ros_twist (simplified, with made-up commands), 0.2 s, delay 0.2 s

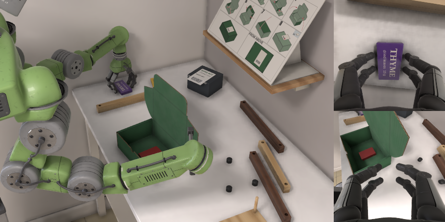R 504 -233 141, 38 63 -67, 87 -50 2, 30, tips 18 -24 147, 18 23 146, -18 23 147, -18 -23 146. L 614 432 15, 0 0 -100, -100 3 0, 65, tips 18 41 147, 18 -41 146, -18 -41 147, -18 41 146. Base. Camera -147 -1102 1125, 44 67 -59, 84 -55 0

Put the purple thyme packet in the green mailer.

right_twist: {linear: {x: 0.000, y: 0.000, z: 0.000}, angular: {x: 0.00, y: 0.00, z: 0.00}}
right_gripper: {position: 0.030}
right_thumb: {thumb_x: 0.000, thumb_y: 0.000, thumb_z: 0.000}
right_index: {index_x: 0.000, index_y: 0.000, index_z: 0.000}
right_middle: {middle_x: 0.000, middle_y: 0.000, middle_z: 0.000}
right_ring: {ring_x: 0.000, ring_y: 0.000, ring_z: 0.000}
left_twist: {linear: {x: 0.000, y: 0.000, z: 0.000}, angular: {x: 0.00, y: 0.00, z: 0.00}}
left_gripper: {position: 0.053}
left_thumb: {thumb_x: 0.000, thumb_y: -0.011, thumb_z: 0.000}
left_index: {index_x: 0.000, index_y: 0.009, index_z: 0.000}
left_middle: {middle_x: 0.000, middle_y: 0.008, middle_z: 0.000}
left_ring: {ring_x: 0.000, ring_y: -0.008, ring_z: 0.000}
cmd_vel: {linear: {x: 0.000, y: 0.000}, angular: {z: 0.00}}
